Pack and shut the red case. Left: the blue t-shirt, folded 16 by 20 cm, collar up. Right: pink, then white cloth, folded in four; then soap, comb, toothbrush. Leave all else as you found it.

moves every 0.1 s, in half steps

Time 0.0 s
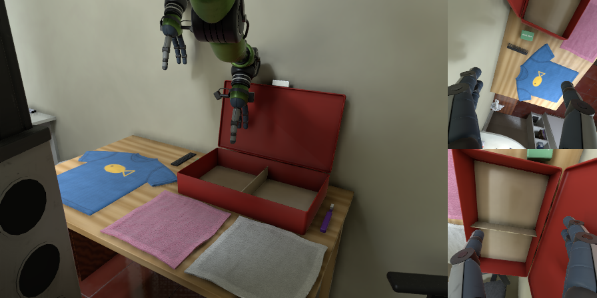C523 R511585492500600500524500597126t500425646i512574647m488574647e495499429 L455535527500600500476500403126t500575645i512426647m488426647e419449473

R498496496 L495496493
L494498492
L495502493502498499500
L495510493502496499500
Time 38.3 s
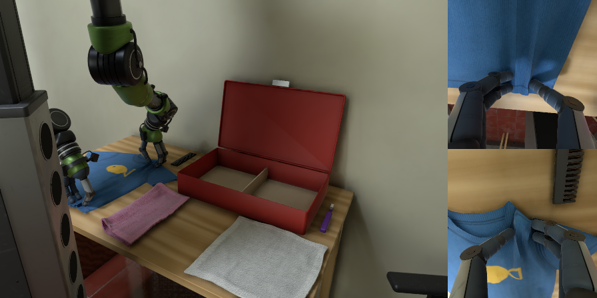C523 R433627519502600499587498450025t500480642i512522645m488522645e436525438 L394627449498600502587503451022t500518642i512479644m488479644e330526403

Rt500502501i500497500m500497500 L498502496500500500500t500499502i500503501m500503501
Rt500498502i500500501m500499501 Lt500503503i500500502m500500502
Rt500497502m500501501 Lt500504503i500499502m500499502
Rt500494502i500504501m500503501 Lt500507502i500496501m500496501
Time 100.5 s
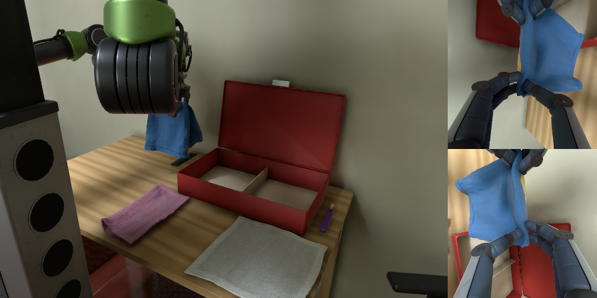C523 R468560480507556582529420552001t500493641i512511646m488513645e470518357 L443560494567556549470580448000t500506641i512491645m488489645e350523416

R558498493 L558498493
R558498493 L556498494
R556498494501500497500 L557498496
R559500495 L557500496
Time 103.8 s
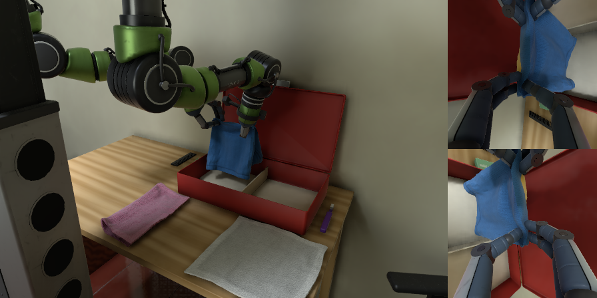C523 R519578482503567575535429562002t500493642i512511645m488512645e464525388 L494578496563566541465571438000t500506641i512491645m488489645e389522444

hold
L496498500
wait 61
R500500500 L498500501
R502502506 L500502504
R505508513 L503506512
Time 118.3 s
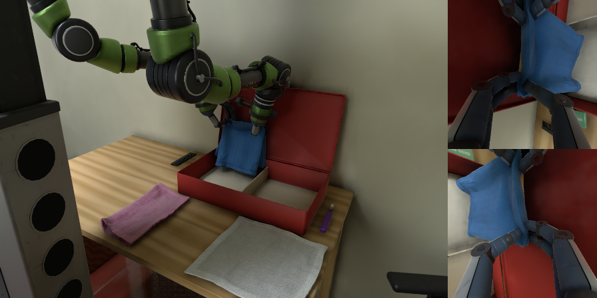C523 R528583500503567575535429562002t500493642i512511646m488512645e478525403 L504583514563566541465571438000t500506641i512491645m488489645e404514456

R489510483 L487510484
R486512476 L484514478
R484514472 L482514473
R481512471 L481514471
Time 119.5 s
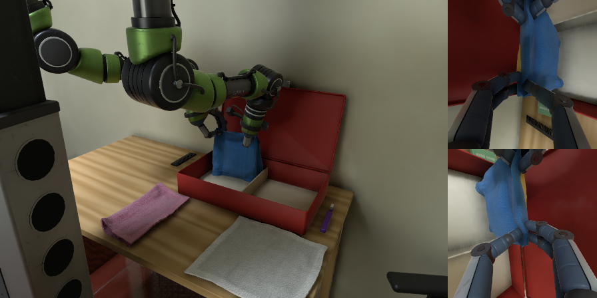C523 R521588486503568573536431563002t500493642i512511645m488512645e469526393 L496588500562568539464569437000t500506641i512491645m488489645e395519448

R478504468496500502500 L478504468497500503500
R478506468497500503500 L478506468497500503500
R480506467497500503500 L480508467496500502500
R480508467497500503500 L480510467496500502500
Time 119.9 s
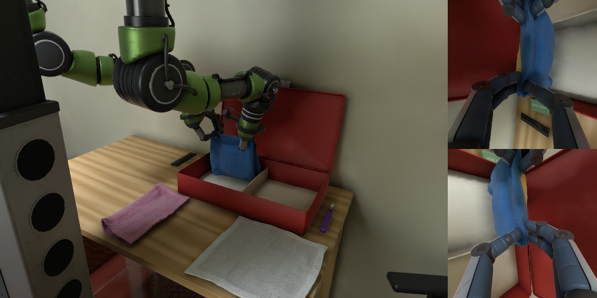C523 R518589481501569572537433564002t500493642i512511645m488512645e466526390 L493589495561570538463567436000t500506641i512491645m488489645e392521445

R480510467494500502500 L480510467494500502500
R481512469 L481510469
R481512469494500502500 L479512470494500502500
R481514469 L479514470
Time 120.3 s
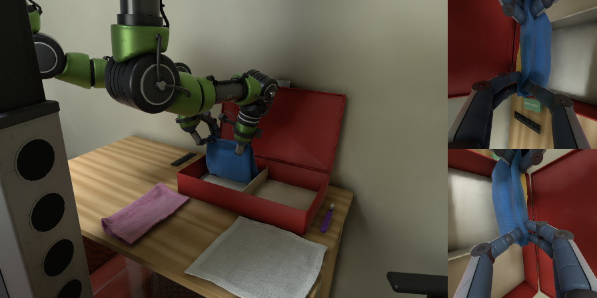C523 R515591476501571570538435566002t500493642i512511645m488512645e463525387 L490591490560572536463565434000t500506641i512491645m488489645e389522443

R481514471494500502500 L481514471494500502500
R481516471494500502500 L481516471
R482518473494500502500 L482520473495500504500
R482522473495500504500 L482522473495502504500
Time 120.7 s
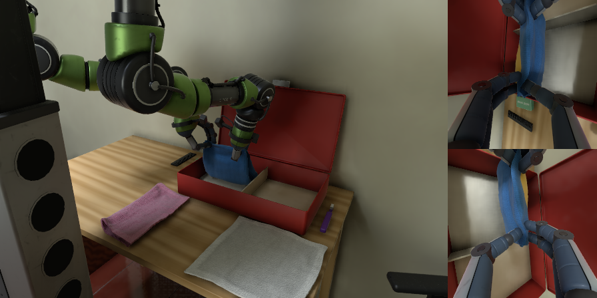C523 R512594472500573568539438568002t500493642i512511645m488512645e461525385 L488594486559573535462563432000t500506641i512491645m488489645e386523441

R485522474 L483522475
R486524476494500502500 L484524476494500502500
R486524476493500503500 L486526478493500503500
R486526478493500503500 L487526479493500503500
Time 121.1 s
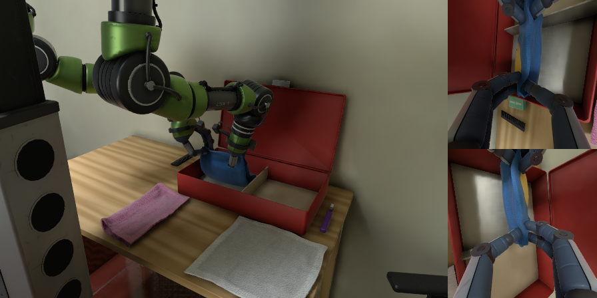C523 R510598468498575566540440570002t500493642i512511645m488512645e460525383 L485598482557575532460560430000t500506641i512491645m488489645e385523440

R487528479492500506500 L488528481492500506500
R490528482493500505500 L489528483493500505500
R492524486493500503500m500484493 L489524485493500505500
R494520490494500502500t500517491 L491518489494500502500
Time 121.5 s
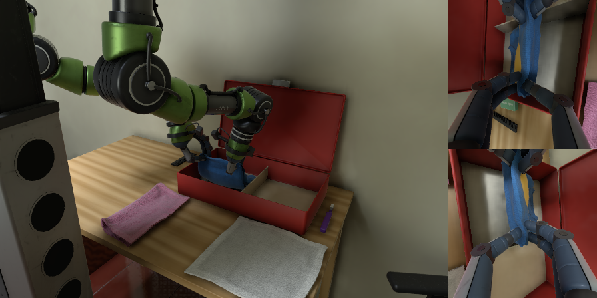C523 R509603465496578563541444572002t500493642i512511645m488512645e460525384 L484603479555578529459556428000t500506641i512491645m488489645e386523440

R495514493 L494512492
hold
R497502497498500501500
L497500499
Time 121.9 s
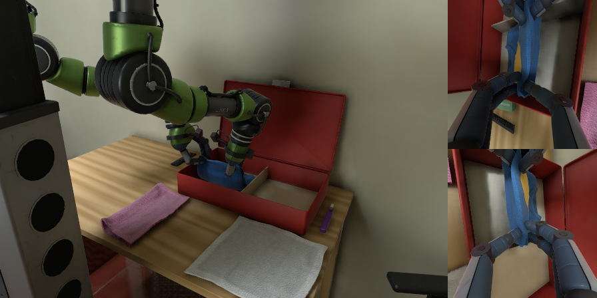C523 R508604465496579561542445573002t500493642i512511645m488512645e460525384 L484604479555579528459555427000t500506641i512491645m488489645e386523441

hold
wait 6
R498500496 L497500497
R498502494 L496502495
R494504490502500499500 L494504490
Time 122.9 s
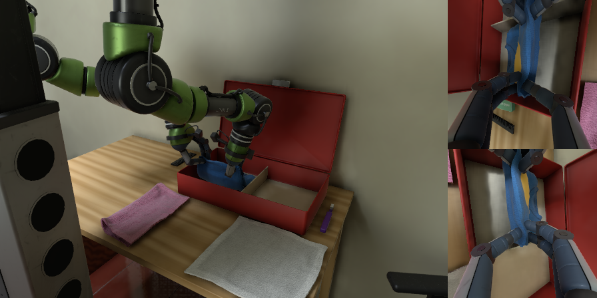C523 R508605464496579561542446573002t500493642i512511645m488512645e460525384 L483605478555579528459555427000t500506641i512491645m488489645e386523441

R491508484 L489508485t500484492
R488510481 L488510481
R486512478502500499500 L486514478502500499500
R486512478 L486514478m500516493
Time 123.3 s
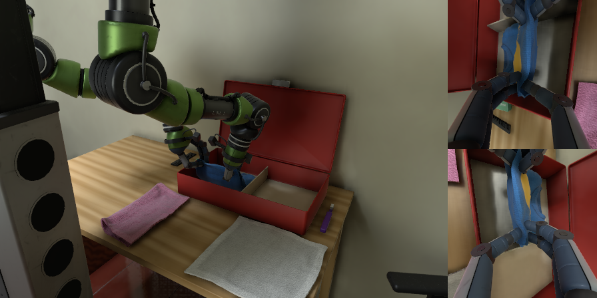C523 R506607461496578562542445572002t500493642i512511645m488512645e458524383 L482606476555578528459555428000t500506642i512491645m488489645e385523439

R487512479502500499500 L487514479502500499500
R491510484 L489508485
R493506488 L494506490
L495502493
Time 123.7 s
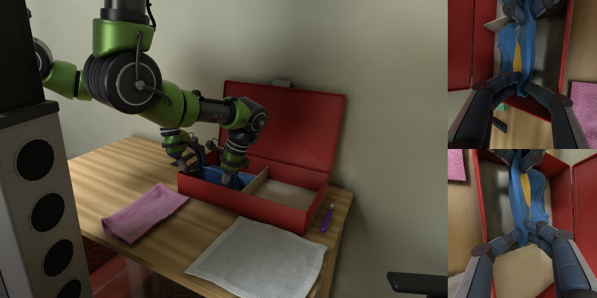C523 R505608459496578563541444572002t500493642i512511645m488512645e457524381 L481608473556578529459556428000t500506642i512491645m488489645e383524438

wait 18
Rt500516492 Lt500486493i500513495m500515494
Rm500485494 Lt500488494i500512495m500513494
Rt500514493i500486494m500486494 Lt500489495i500511496m500512495
Rt500507497i500492497m500492497 Lt500496498i500505498m500507497
Rt500495502i500502500m500501500 L497498497t500507502i500496500m500498500
R497496497t500490503i500506501m500504501 L497496497t500511503i500493501m500495501
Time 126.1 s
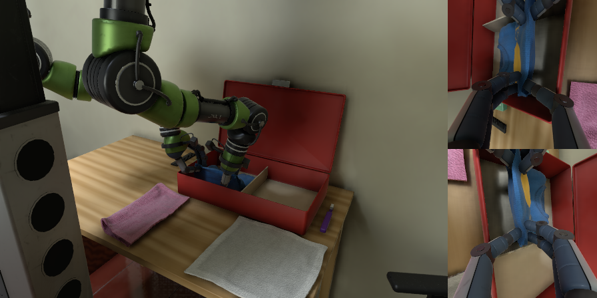C523 R505608459496578563541444572005t500490643i512512646m488513646e456524381 L481608473555578529459556428004t500510643i512489645m488488646e383524438

Rt500486503i500509501m500508501 Lt500514503i500489501m500491501
R497494497t500487502i500509501m500508501 L497494497t500512503m500492501
R497494497i500507501m500508501 L497494497t500509501i500492501m500492500
R498494496t500496500i500504500m500504500 L497494497t500504500m500496500
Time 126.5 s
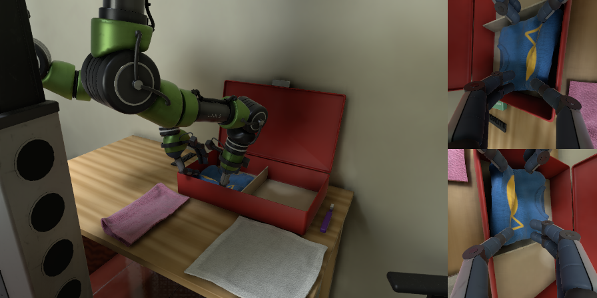C523 R505608459496578563541444572027t500477646i512521647m488521647e456524381 L480608473555578529459556428027t500523646i512479646m488479647e382524438

R498494494t500496500i500505500m500505500 L497494497t500504500i500495500m500495500
R496494495 L497494497
R496494495t500496500i500505500m500505500 L498492494t500504500i500495500m500495500
R496492495 L496492495i500497500
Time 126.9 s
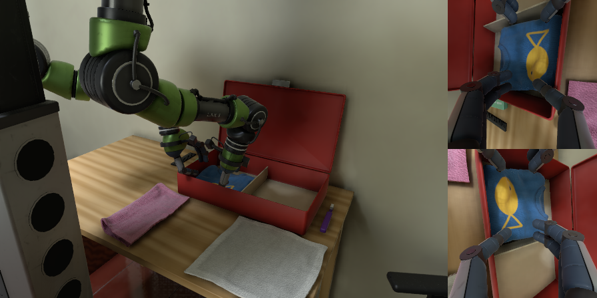C523 R505607458496578562541444572036t500473646i512526647m488526647e455524380 L480607472555578529459556428035t500527646i512474647m488475647e382524437

R495492493t500497500i500504500m500504500 L494490492t500504500i500496500m500496500
R494490490 L492490490
R492488486t500497500i500504500m500503500 L491488489t500504500i500496500m500496500
R493484483 L488486488
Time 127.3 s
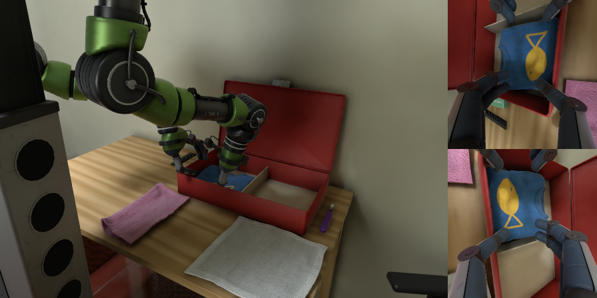C523 R504605457496578562541444572042t500470646i512529647m488529647e454523379 L479605471555578529459556428043t500531646i512471647m488471647e380524437

R492482482t500498500m500502500 L488482486t500502500m500498500
R494478481 L485478485
R493476479t500499500 L485474485m500499500
R495470478t500499500m500501500 L482470484
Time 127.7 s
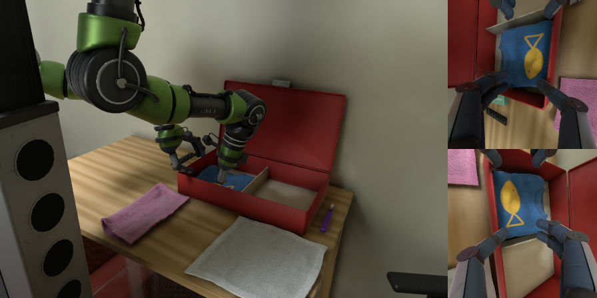C523 R503602454496578563542444572045t500469646i512531647m488530647e451523377 L477602469555578529459556428045t500532646i512469647m488469647e377525435

R493466479t500499500i500501500 L482466484t500501500i500499500
R493462479 L483464485
R492462482 L484462487
R493462483501500497500 L485462489502500499500
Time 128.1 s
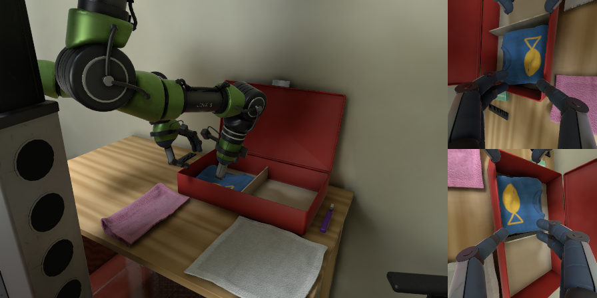C523 R503596451496578563541444572046t500468646i512531647m488531647e448521376 L475596467555578529459556428046t500532646i512469647m488469647e372525433

R492462486503500497500 L485460491504500498500
R493464488 L485460491
R494470492504500498500 L489464494503500497500
L491476495
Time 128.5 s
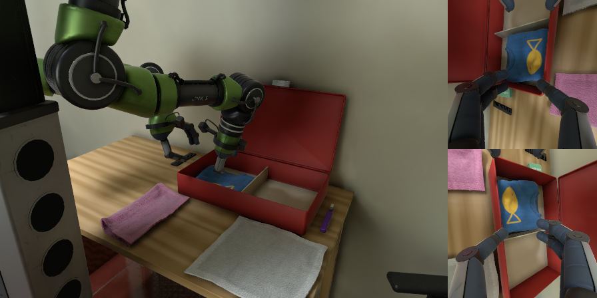C523 R502591449497577564541443571046t500468646i512531647m488531647e444520374 L473590465556577530459557429047t500532646i512469647m488469647e369526432

hold
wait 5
L500500500
hold
hold
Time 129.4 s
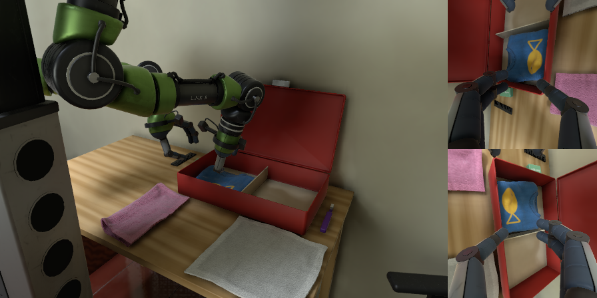C523 R502590449497577564541442571046t500468646i512531647m488531647e444520373 L472589465557577530460558429047t500532646i512469647m488469647e368526431

hold
R501498502498502501500 L495500498
R502498504497506503500t500497500i500502500m500503500 L488500498
R504498509494510507500 L476500499
R506498515493516509500t500496500i500503500m500504500 L463500500498500501500
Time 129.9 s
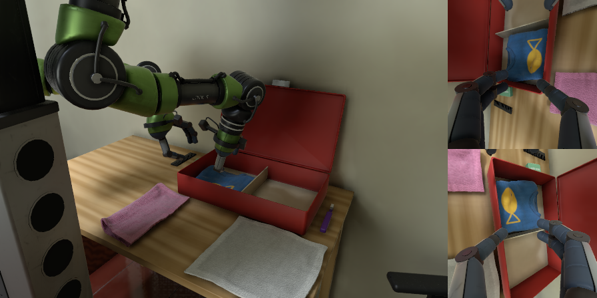C523 R502590449498578563543444571049t500466646i512533647m488533647e445520374 L471589465557577530460558429047t500532646i512469647m488469647e367526431

R509500522490522513500t500497500i500504500m500504500 L452502500
R509500527489526515500t500497500i500504500m500504500 L444504500497500503500
R510500530487528516500t500496500i500505500m500504500 L442504500
R510502528487530516500t500496500 L442506500497500503500
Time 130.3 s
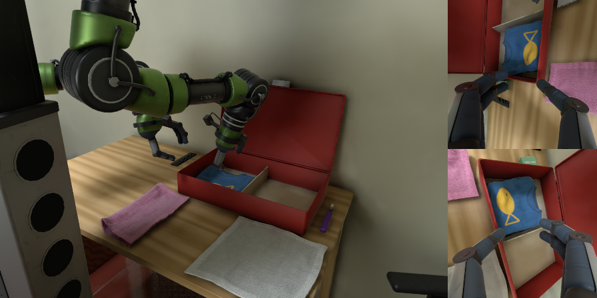C523 R504591453500581558556452567057t500463646i512536647m488537647e450522376 L463590465556578529459556428047t500532646i512469647m488469647e361526429

R510502530485530517500t500495500i500505500m500505500 L444504500
R509502531485530517500 L448504500496500502500
R509502531485530517500t500495500i500505500m500506500 L450504499
R507502532487530516500m500504500 L454506499496500502500
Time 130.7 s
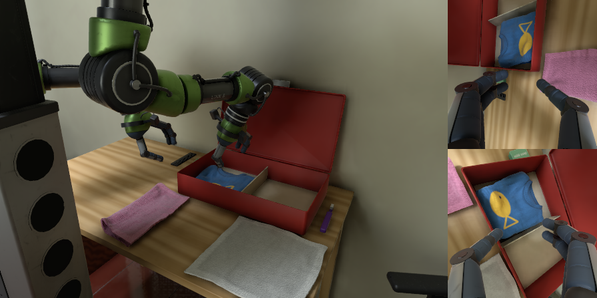C523 R505591458501586551571463560066t500458646i512541647m488541647e456524381 L455591465555579528458554427047t500532646i512469647m488469647e355525425

R509502531487532516500t500495500i500506500m500505500 L458506498
R507504532487532516500i500504500 L460506497496500502500
R506504534485536517500t500494500i500506500m500506500 L464506496
R504506535485540515500t500496500i500504500m500504500 L464506497496500502500
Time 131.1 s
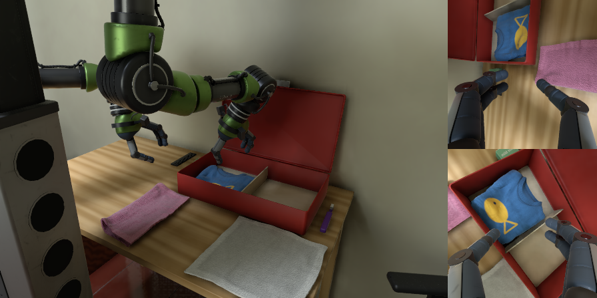C523 R507592464502590544584474548076t500453646i512546647m488546647e462525385 L448592465554580526458553426047t500532646i512469647m488469647e351524422

R503508538483542516500t500494500i500506500m500506500 L466506497
R501510539482544514500 L467506499496500502500
R499510539483544516500t500494500i500506500m500506500 L467506499
R497510540485544515500 L469508498496500502500
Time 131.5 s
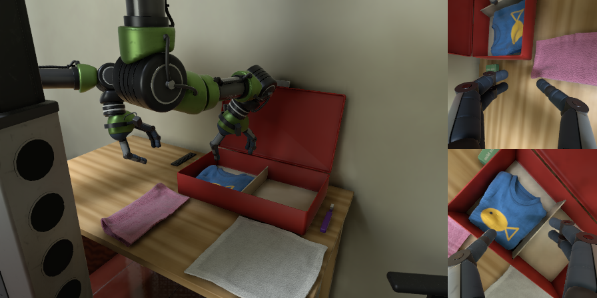C523 R507594469504593535594484531087t500448646i512551647m488551647e467526390 L443593465554580525457551425047t500532646i512469647m488469647e348523420

R497512540485544515500t500494500i500505500m500506500 L469508498
R497514540484542513500i500504500 L471508497496502502500
R496514538484542513500t500495500i500506500m500506500 L471508497
R496516536484542513500t500496500 L471508497496502500500
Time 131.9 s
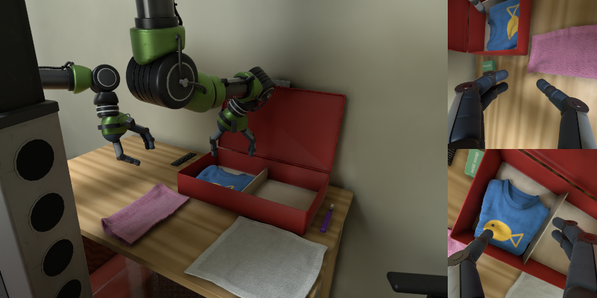C523 R507596476504597524600495505099t500441646i512557647m488558647e471526396 L438595465554581522457549425047t500532646i512469647m488469647e346523417

R495516535485544515500t500495500i500506500m500505500 L473508498
R494518533485544515500t500495500m500505500 L475506497496500502500
R493518529485540511500t500495500i500505500m500505500 L477508497496500502500
R494518526486534508500t500495500i500505500m500505500 L477508497
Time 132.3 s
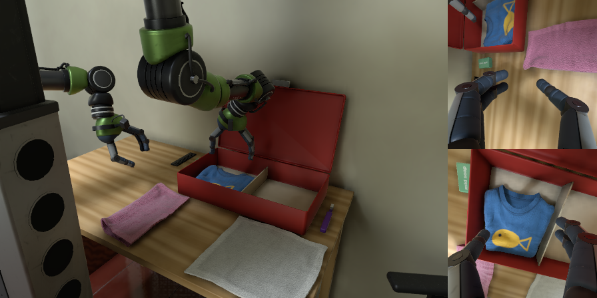C523 R506599482501599514598502481111t500435646i512563647m488564647e475525401 L434596465553582521456548424047t500532646i512469647m488469647e345522415

R495520524488530503500t500495500i500505500m500505500 L479510496496500502500
R495522524488528503500t500495500i500505500m500505500 L481508497
R494524522490528502500t500496500i500504500m500504500 L483508496496500502500
R493526520488526503500t500496500i500504500m500504500 L486510497
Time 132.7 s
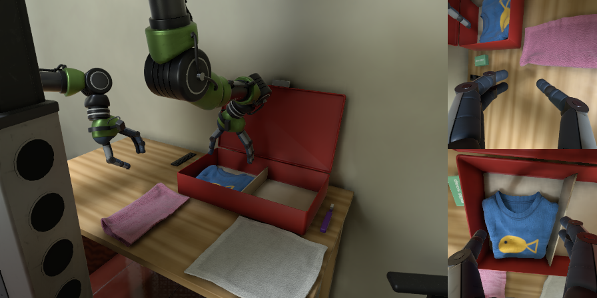C523 R505603485500600508594502467122t500430646i512569647m488569647e477525405 L431597464553583519456546423047t500532646i512469647m488469647e345522414

R492524518490524502500t500496500i500503500m500503500 L488510496496500500500
R494522516490522502500i500503500m500503500 L492508497
R496518510494518500500 L494506496
R496512506496512500500
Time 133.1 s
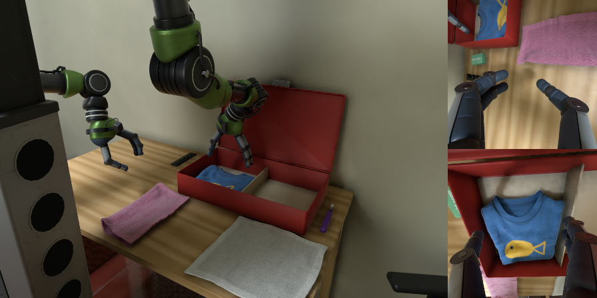C523 R504607489500600501588501453126t500425646i512574647m488574647e479524409 L429599464553583517456544422047t500532646i512469647m488469647e345522413

hold
hold
hold
R499504498
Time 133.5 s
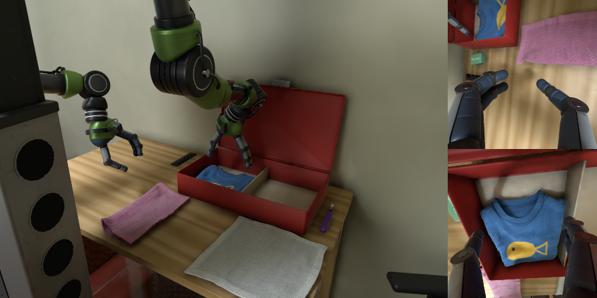C523 R504608489500600500587500451126t500425646i512574647m488574647e479524409 L429599464553583517456544422047t500532646i512469647m488469647e345522413

R500510500
R500522500499500498500
R501532502
R503540501498500496500
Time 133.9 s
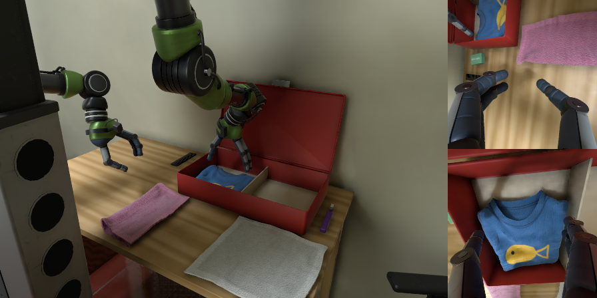C523 R504612489501600499587499451126t500425646i512574647m488574647e479524411 L429599464553583517456544422047t500532646i512469647m488469647e345522413

R503544501498500496500
R502544499498500496500
R499540498
R500534500499500498500
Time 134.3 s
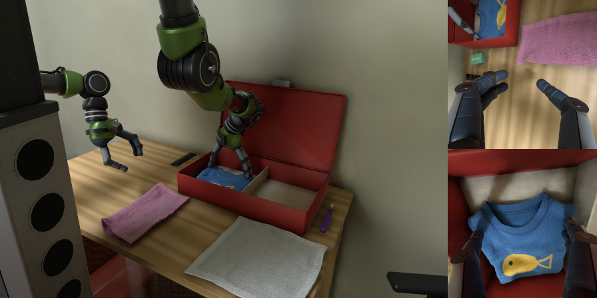C523 R505619489502600499587497451126t500425646i512574647m488574647e481523414 L429599464553583517456544422047t500532646i512469647m488469647e345522413

R499530498
R499526498
R500520500
R498514501
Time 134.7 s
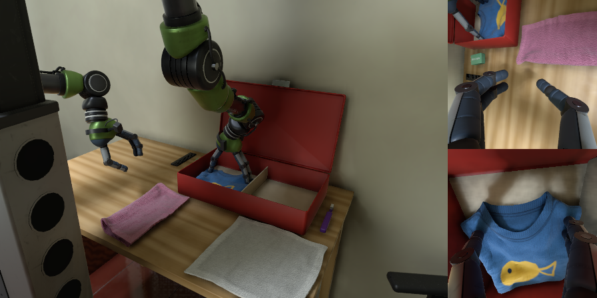C523 R505623489503600498587497451126t500425646i512574647m488574647e483522417 L429599464553583517456544422047t500532646i512469647m488469647e345522413

R497508499
hold
hold
R499500498
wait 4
R499502498m500499500
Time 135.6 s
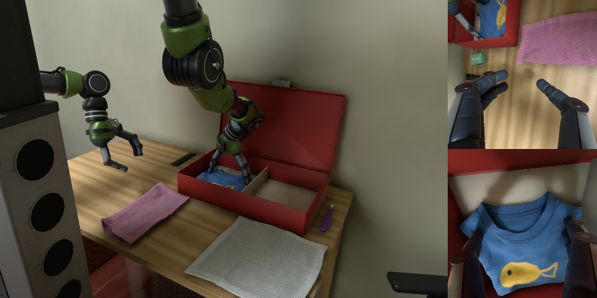C523 R505624489502600498587497451126t500425646i512574647m488574647e483522418 L429599464553583517456544422047t500532646i512469647m488469647e345522413

R499506498
hold
hold
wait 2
Rt500502500i500499500
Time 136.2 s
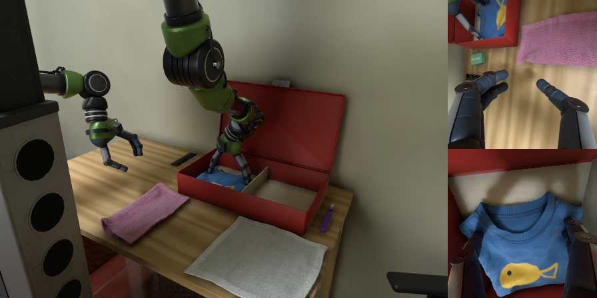C523 R505624489502600499587498451126t500425645i512574647m488574647e483521418 L429599464553583517456544422047t500532646i512469647m488469647e345522413

Rt500506502i500495501m500495501
Rt500512504i500491503m500490503
Rt500516505i500488503m500488504
Rt500517505i500488503m500488503
Rt500519504i500487503m500487503
